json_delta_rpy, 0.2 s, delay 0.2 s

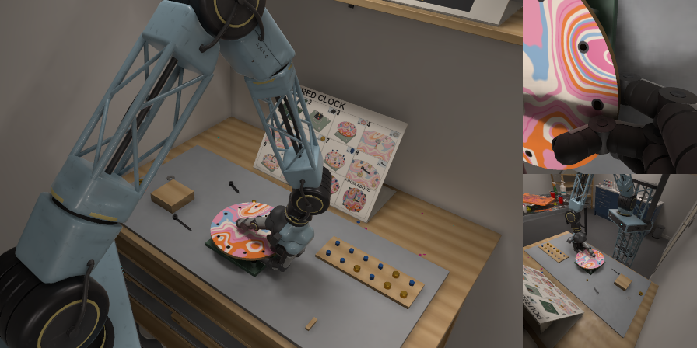R 538 239 901, -14 30 -95, 45 -83 -33, 66, tips 0 -117 161, 30 -12 164, 0 -27 118, -30 -13 163. Camera 164 -516 1778, 32 74 -59, 92 -39 2

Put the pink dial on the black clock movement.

{"arm": {"position": {"x": 0.2, "y": -0.5, "z": -2.4}, "rotation": {"roll": -0.8, "pitch": -0.7, "yaw": 0.0}, "grip": 0.47}}
